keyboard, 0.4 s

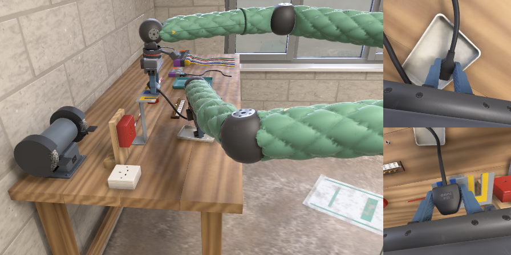R -156 428 1139, -4 100 1, -9 0 -100, 49. L 12 616 1121, 5 98 20, 18 19 -97, 24. Camera 647, -2 47 88, 100 4 0

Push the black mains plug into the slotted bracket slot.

R> a6 r2 e1 x10 L> a8 w2 e1 x24
